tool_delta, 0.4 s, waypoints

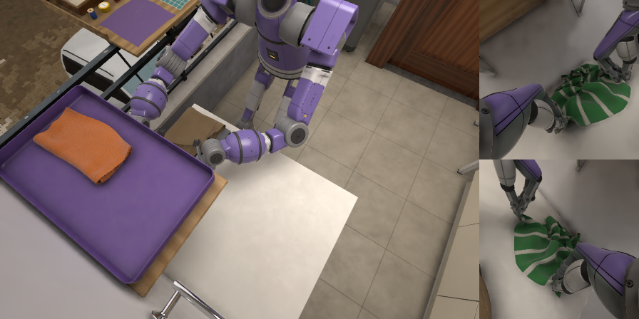R -369 923 346, -4 100 -1, -9 -1 -100, 0, tips 14 39 126, 21 53 126, 4 51 126, -12 47 122. L -206 891 256, -16 98 -13, 68 20 71, 0, tips 14 -45 125, 22 -49 125, 2 -49 126, -13 -47 122. Base. Camera 1739, -1 92 40, 100 1 0

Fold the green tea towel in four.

R500498498498501503500t503522492i498486495m500494497 L500500500t503479491i498512495m502508496r500499500
